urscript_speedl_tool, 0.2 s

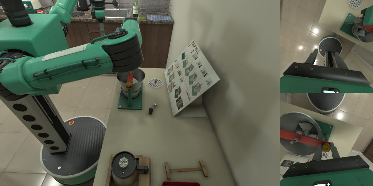R -40 445 745, -1 100 0, -42 0 91, 29. L -214 312 857, -1 100 -1, 24 -1 -97, 60. Base. Camera 624, 1 68 73, 100 -2 0

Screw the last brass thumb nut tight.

speedl(in_tool([0.001, -0.002, 0.001, 0.02, -0.02, 2.11]), a=5) # right
rq_move(255) # right
speedl(in_tool([0.000, 0.000, 0.000, 0.00, 0.00, 0.00]), a=5) # left
rq_move(116) # left
set_base([0.000, 0.000, 0.00])
